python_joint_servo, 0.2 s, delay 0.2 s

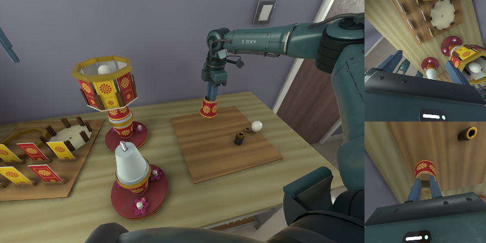R joints 112 46 -122 72 -71 80 -61, 550 -355 146, 0 0 -100, -99 16 0, 22. L joints 137 23 -128 64 -46 97 -122, 523 211 373, 0 0 -100, 50 -86 0, 110. Torso joints 348. Base. Head -24 41. Camera 106 -34 483, 69 -30 -66, -40 -92 0
right.servo_j([1.958, 0.799, -2.132, 1.260, -1.233, 1.400, -1.056])
right.gripper.move(0.022)
left.servo_j([2.399, 0.410, -2.239, 1.113, -0.805, 1.700, -2.122])
left.gripper.move(0.110)
torso.move(0.348)
base.move(0.000, 0.000, 0.000)
head.move(-0.411, 0.722)

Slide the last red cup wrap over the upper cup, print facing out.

right.servo_j([2.139, 0.770, -2.094, 1.521, -1.168, 1.497, -0.824])
right.gripper.move(0.024)
left.servo_j([2.398, 0.410, -2.239, 1.116, -0.805, 1.697, -2.121])
torso.move(0.349)
